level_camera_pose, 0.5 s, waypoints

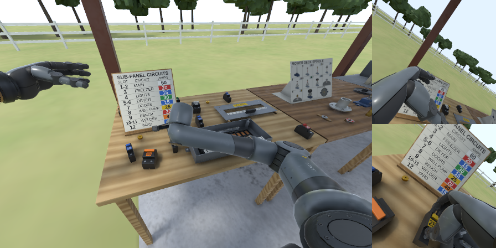R -62 438 460, -1 100 0, -27 0 96, 34, tips 17 20 123, 26 70 125, 6 71 124, -13 40 63. L -292 126 384, 85 27 46, 47 5 -88, 96, tips 17 13 122, 29 -106 124, 6 -107 125, -18 -107 121. Base. Camera 496, 0 61 79, 100 0 0
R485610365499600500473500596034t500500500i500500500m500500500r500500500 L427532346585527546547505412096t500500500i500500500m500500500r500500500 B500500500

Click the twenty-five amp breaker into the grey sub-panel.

R485606365499600500473500596019t504532490i498480494m500485495r500501495 L427531346
